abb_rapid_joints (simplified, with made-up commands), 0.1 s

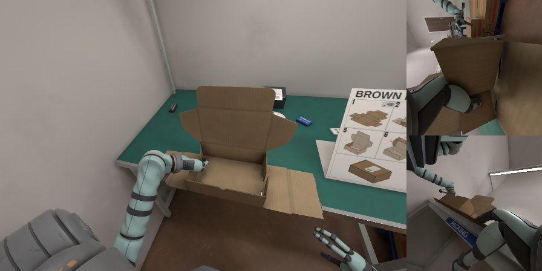R joints 39 56 -77 84 6 65 5, 413 -134 725, 25 83 -50, 14 48 87, 81, tips 13 -10 103, 17 88 105, 3 90 105. L joints 2 10 22 130 78 -88 -71, 442 300 819, 75 19 -64, -27 96 -2, 0, tips 11 -35 103, 17 -44 106, 4 -43 104. Torso joints 189. Base. Head 34 35. Camera 165 48 1312, 56 46 -69, 54 -83 -11
T_ROB_R: MoveAbsJ [39.1,56.5,-76.6,83.7,6.4,65.4,5.1], v10, fine, tool0;
T_ROB_R: g_MoveTo 80.6;
T_ROB_R: Set_thumb [12.5,-10.1,103.0];
T_ROB_R: Set_index [17.4,87.6,104.7];
T_ROB_R: Set_middle [3.4,90.1,105.0];
T_ROB_L: MoveAbsJ [1.6,10.4,22.2,130.2,77.6,-88.2,-70.7], v10, fine, tool0;
T_ROB_L: g_MoveTo 0.0;
T_ROB_L: Set_thumb [11.3,-35.0,103.3];
T_ROB_L: Set_index [17.5,-44.5,106.0];
T_ROB_L: Set_middle [4.0,-43.1,103.7];
Set_torso [188.9];
Set_base [0.0,0.0,0.0];
Set_head [33.5,34.6];

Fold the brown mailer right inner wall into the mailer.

T_ROB_R: MoveAbsJ [41.5,53.1,-76.9,77.8,5.4,67.1,7.1], v300, fine, tool0;
T_ROB_R: Set_thumb [12.6,-10.5,102.7];
T_ROB_R: Set_index [17.5,88.8,104.5];
T_ROB_R: Set_middle [3.4,90.0,105.0];
T_ROB_L: MoveAbsJ [1.9,10.5,22.0,129.2,78.0,-88.1,-71.4], v40, fine, tool0;
T_ROB_L: Set_thumb [15.1,-71.1,79.3];
T_ROB_L: Set_index [15.5,-14.5,87.0];
T_ROB_L: Set_middle [4.0,-30.1,94.7];
